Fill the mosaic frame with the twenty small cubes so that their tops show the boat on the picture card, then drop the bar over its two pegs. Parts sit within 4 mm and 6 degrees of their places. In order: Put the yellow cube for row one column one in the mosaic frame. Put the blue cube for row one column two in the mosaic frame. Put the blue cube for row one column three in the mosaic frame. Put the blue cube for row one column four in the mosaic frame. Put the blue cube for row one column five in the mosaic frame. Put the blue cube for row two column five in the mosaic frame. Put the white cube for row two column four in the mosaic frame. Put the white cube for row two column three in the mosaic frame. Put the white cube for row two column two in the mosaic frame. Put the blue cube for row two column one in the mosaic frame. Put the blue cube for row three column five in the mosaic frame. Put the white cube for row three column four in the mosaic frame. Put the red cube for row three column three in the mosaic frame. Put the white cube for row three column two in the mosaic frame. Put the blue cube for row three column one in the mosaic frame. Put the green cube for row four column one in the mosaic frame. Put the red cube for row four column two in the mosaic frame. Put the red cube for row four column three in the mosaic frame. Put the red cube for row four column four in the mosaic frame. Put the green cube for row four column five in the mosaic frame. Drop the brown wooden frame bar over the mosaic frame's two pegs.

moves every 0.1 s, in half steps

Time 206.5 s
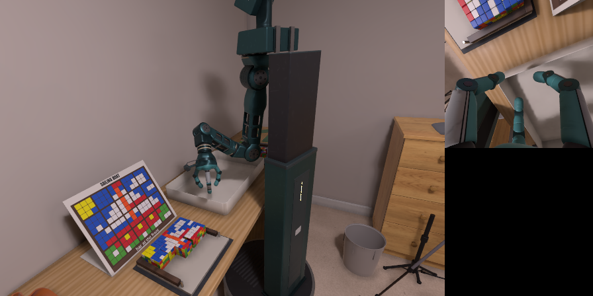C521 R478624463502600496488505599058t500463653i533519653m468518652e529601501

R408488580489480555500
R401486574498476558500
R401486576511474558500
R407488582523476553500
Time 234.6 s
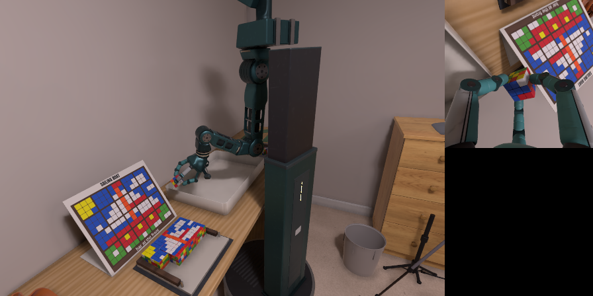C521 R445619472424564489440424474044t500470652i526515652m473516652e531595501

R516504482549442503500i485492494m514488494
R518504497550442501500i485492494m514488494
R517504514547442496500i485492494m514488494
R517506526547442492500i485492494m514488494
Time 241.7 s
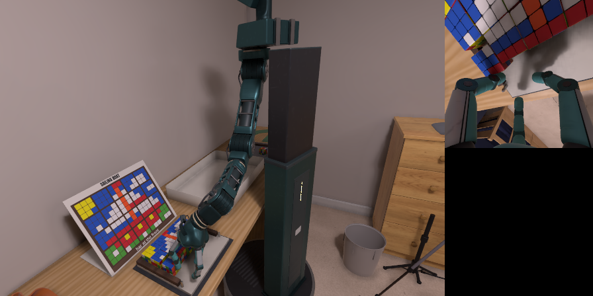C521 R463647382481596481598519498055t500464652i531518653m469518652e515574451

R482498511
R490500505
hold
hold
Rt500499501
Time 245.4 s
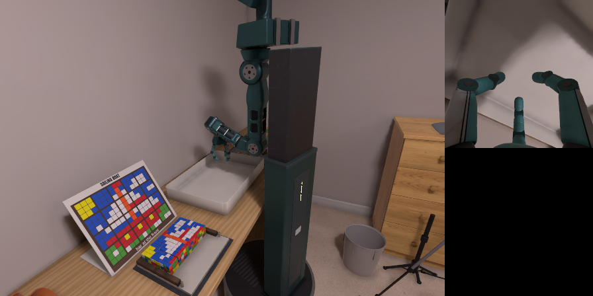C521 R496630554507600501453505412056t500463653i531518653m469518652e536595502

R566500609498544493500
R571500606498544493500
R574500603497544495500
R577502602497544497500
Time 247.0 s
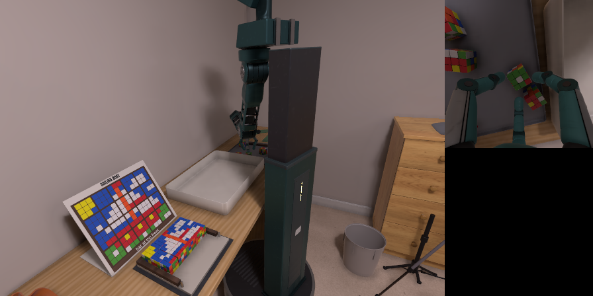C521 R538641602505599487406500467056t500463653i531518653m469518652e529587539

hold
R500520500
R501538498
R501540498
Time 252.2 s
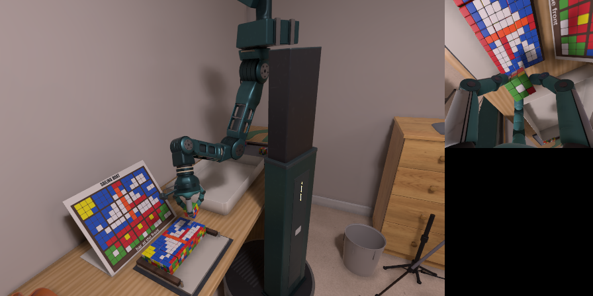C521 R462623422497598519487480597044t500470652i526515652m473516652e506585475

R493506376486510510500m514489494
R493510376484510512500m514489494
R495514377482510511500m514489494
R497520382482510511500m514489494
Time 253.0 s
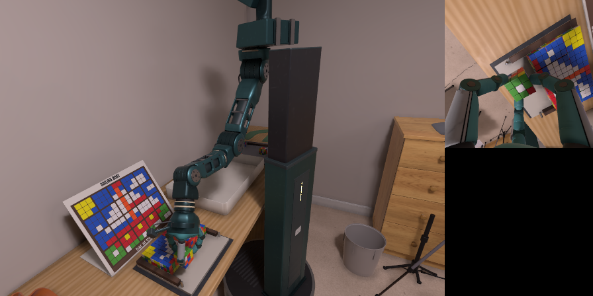C521 R461632379487599501500499600044t500470652i526515652m473516652e504572453

R498522493m514488494
R499508497497500501500m514488494
Rm514488493
Rm514488493
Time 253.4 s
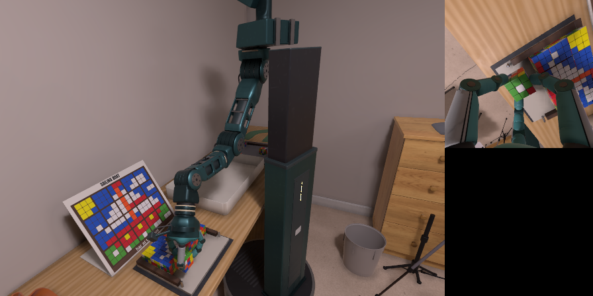C521 R461634379486599500500500600044t500470652i526515652m473516652e504571452

Rm514488493
R499500502m514488494
Rm514488494
Rm514488494
R500502500m514488494
R501522503m514488494
R503542503m514488493
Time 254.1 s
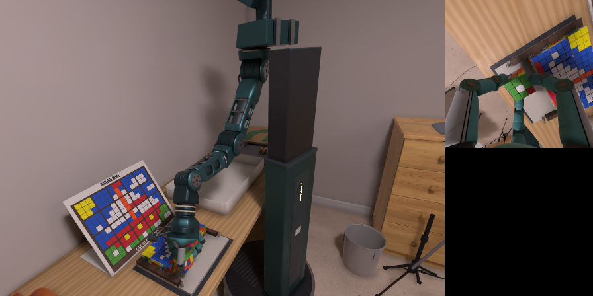C521 R461636379486599500500500600044t500470652i526515652m473516652e504571452

R502546501m514488493
R499538496i487492495m514488493
R496528492m514488494
R496518492500498500500t500509497i490494496m511491495
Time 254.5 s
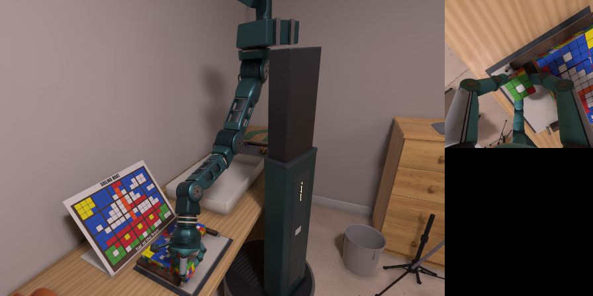C521 R461644379486599500500500600044t500470652i526515652m473516652e502568450

R497510497t500503499i496498499m504497499
R500506500t500499500i501500500m499500500
Rt500499500
R500496500t500498500i501501500m499501500
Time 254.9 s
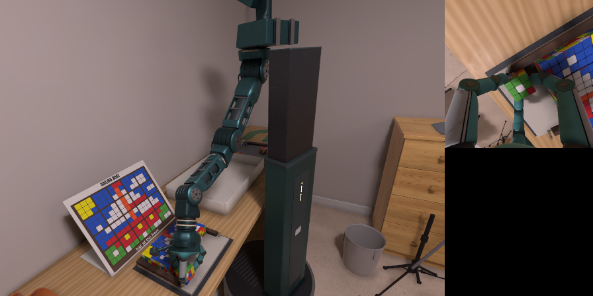C521 R461646378486599500500500600048t500468652i527516652m471517652e501566448

R500474500t500498500i502501500m498501500
R504454499
R526464489
R551484478t500499500i502501500
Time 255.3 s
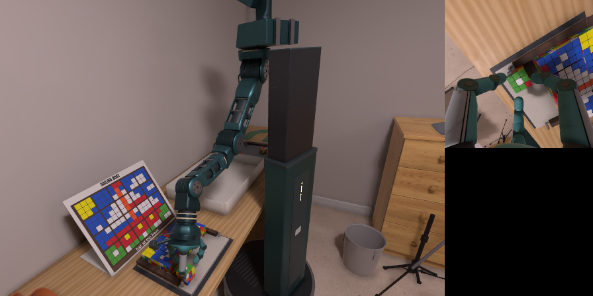C521 R463640377486599500500500600052t500466652i529517652m469518652e504570450

R561496473i502501500
R559502472t500498500i502501500
R545508478
R530514486
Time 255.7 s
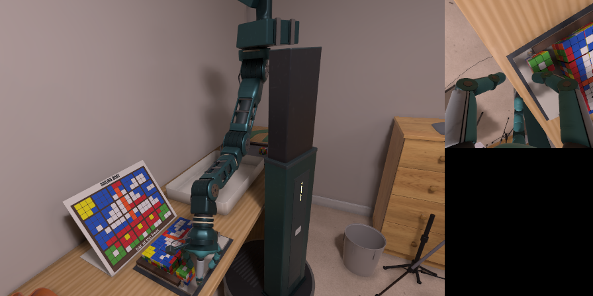C521 R475640371486599500500500600054t500464652i531518652m469518652e510570448

R513530493m499500500
R502542501
R485530508
R469510513
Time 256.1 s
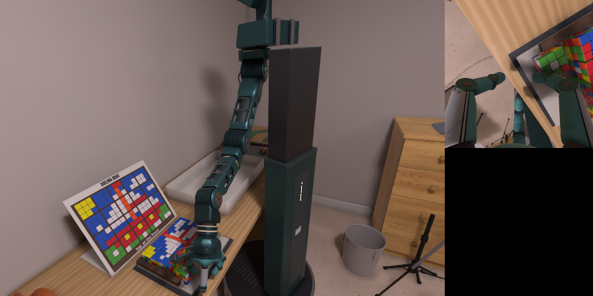C521 R475647371486599501500499600055t500464652i531518652m469518652e509567446

R467500517
R474500515
R487500508
R495500503i501501501
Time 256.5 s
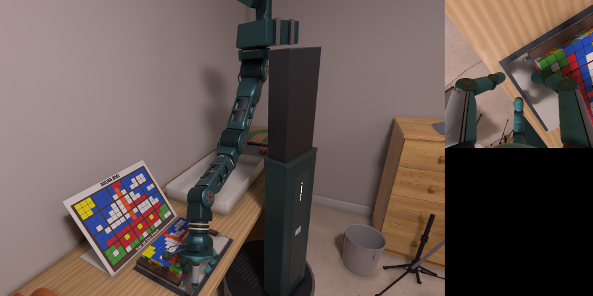C521 R470647374486599500500500600054t500464652i529517652m469518652e506568447

Ri503502501
Ri504502501
R499498502
R500476500i505503501
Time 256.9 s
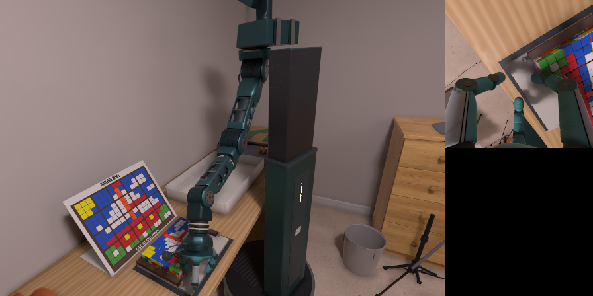C521 R470646374486599500500500600054t500464652i529517652m469518652e506568447

R499452504
R491438522i501501500
R481436548503498499500i499499500
R468436580508494496500
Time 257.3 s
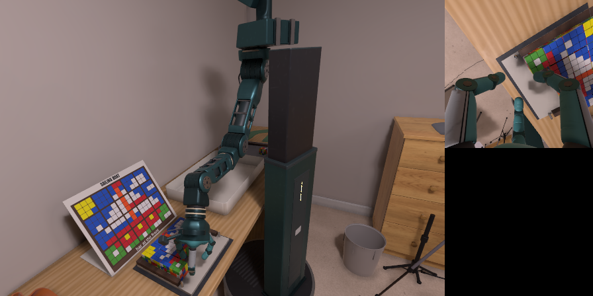C521 R468634379486599500499499600057t500464652i533519653m469518652e508574454

R462440606508492494500
R465462619509492492500
R469484624509492492500
R475496626509492492500
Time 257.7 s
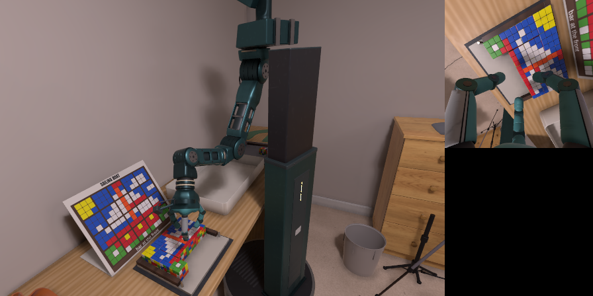C521 R461626404491599505493494600056t500464652i532518653m469518652e506582468

R481498626508492494500
R487500628506492494500
R491500627504492493500
R496500627504494493500
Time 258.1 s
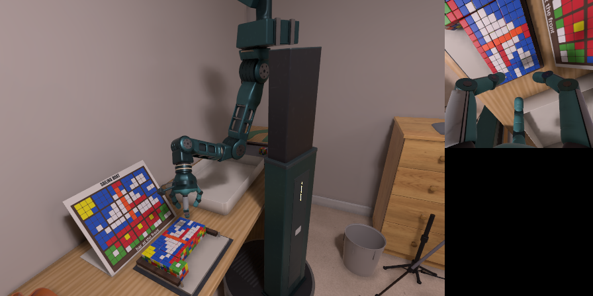C521 R458625432495600508487491599056t500464652i532518653m469518652e508588482

R501500628504496495500
R505502630503496499500
R508504628499496502500
R507504630498498508500
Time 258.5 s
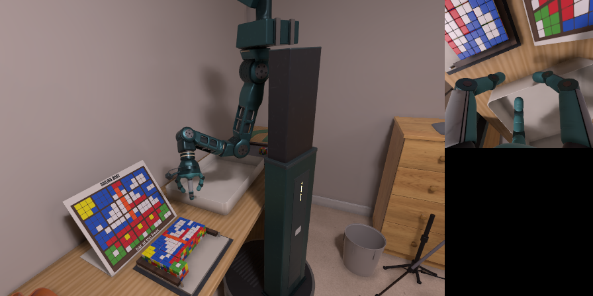C521 R459625460495600508484491598056t500464652i532518653m469518652e515593495

R503504629498500514500
R498502627500502521500
R494500626504502528500
R489498627508498534500
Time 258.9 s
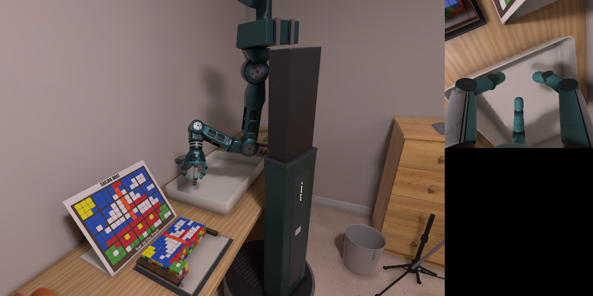C521 R459625488480598507486490599056t500464652i532518653m469518652e528595503

R483496627514496536500
R483494627522494536500
R485494627529490534500
R492494625535486528500
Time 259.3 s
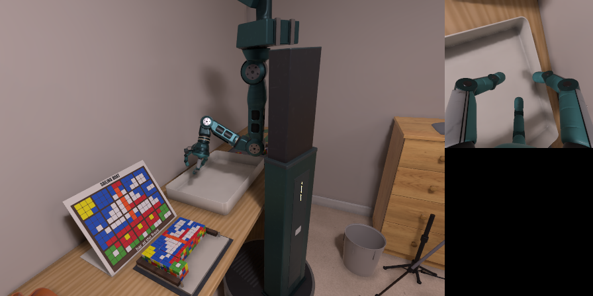C521 R455624515455587518485473595056t500464652i532518653m469518652e536595503

R500494626541484521500
R513496626546482513500
R524498625549482503500
R535498622550482495500
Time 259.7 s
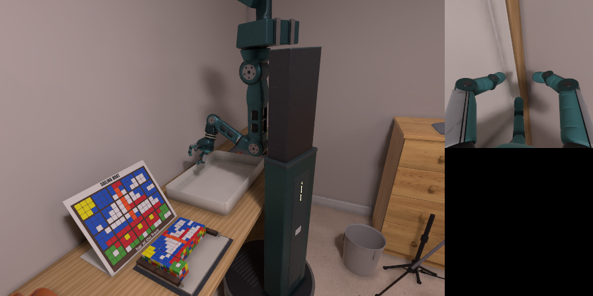C521 R458622543443574536477443579056t500464652i532518653m469518652e537595502

R544496619550480487500
R557498612547480477500
R565500606543482470500
R575500601539482462500
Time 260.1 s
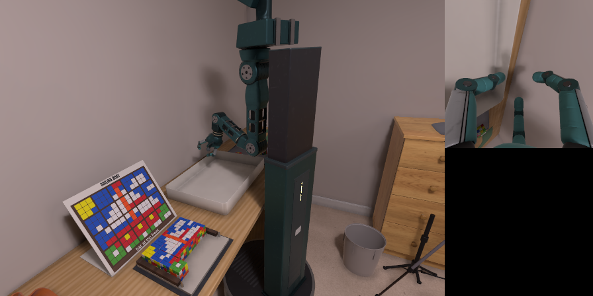C521 R470621567446567552457426552056t500464652i532518653m469518652e536595503

R583500595535482456500
R592500588527482454500
R598500581519484452500
R604502575511484451500
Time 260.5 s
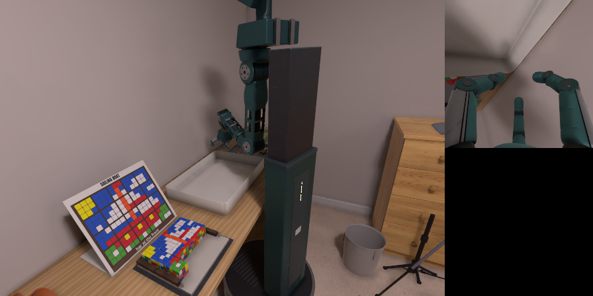C521 R488621584459570558432434531056t500464652i532518653m469518652e533595507

R607502567502486453500
R610502562495486456500
R614504557487488460500
R618506550479490466500
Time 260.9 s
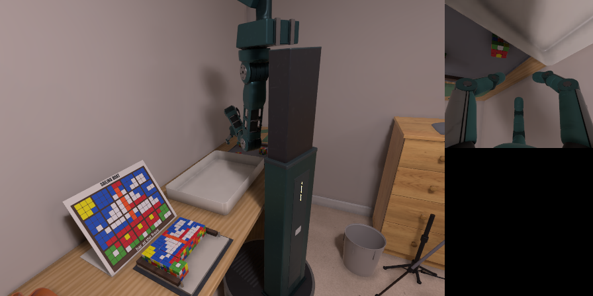C521 R515622599479582553410463522056t500464652i532518653m469518652e531594515

R620506544473492473500
R623506541469496480500
R625506537466500487500
R626510531464504495500
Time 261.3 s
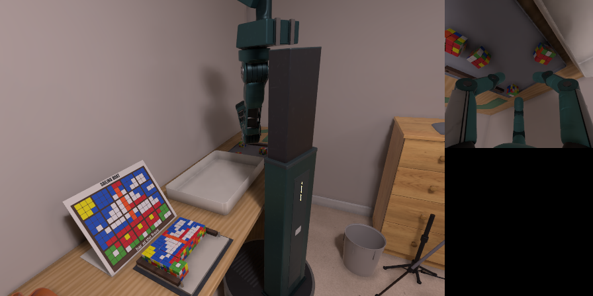C521 R542623607490594532405481525056t500464652i532518653m469518652e534590532

R628516526461506503500
R626524521462510509500
R617532514465512512500
R596538507474510511500
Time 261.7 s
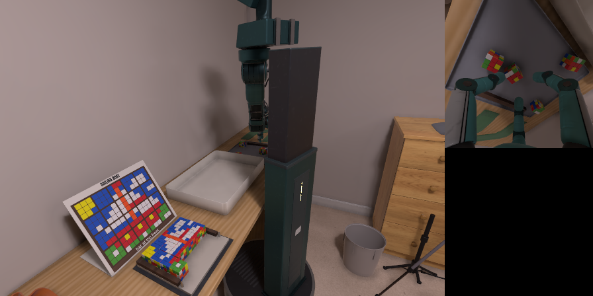C521 R569629610485599505408484536056t500464652i532518653m469518652e546580551

R572542504482508509500
R542546501490506505500
R517548499495504503500
R504532499
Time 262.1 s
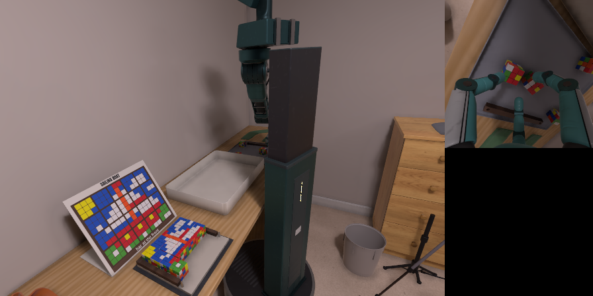C521 R579639611479598496411482541056t500464652i532518653m469518652e554573558

R502512501501500498500
hold
hold
hold
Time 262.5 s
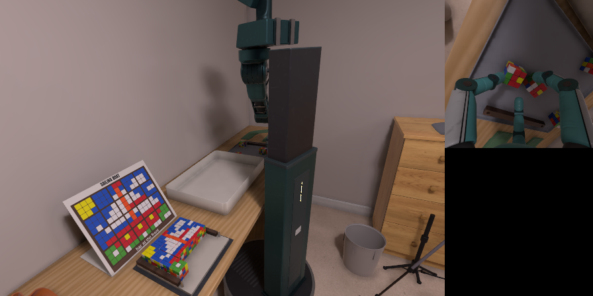C521 R580640611479598496411483541056t500464652i532518653m469518652e554572558

R499522497
R501542496500498500500
R501542498
R500530500t500502501i497498500m502499501
